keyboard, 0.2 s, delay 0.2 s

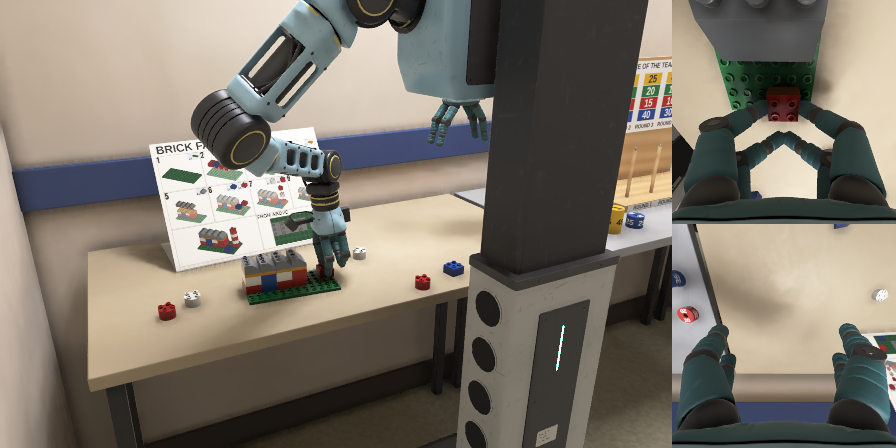R 294 253 1276, 0 100 0, -91 0 -42, 112, tips 19 -66 131, 19 66 131, -19 66 131, -19 -66 131. L -14 480 1041, 10 100 2, -31 1 95, 25, tips 19 20 130, 19 -21 131, -19 -5 126, -19 5 126. Base. Camera 510, -1 35 94, 100 2 0

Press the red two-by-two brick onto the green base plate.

L> f4 x15
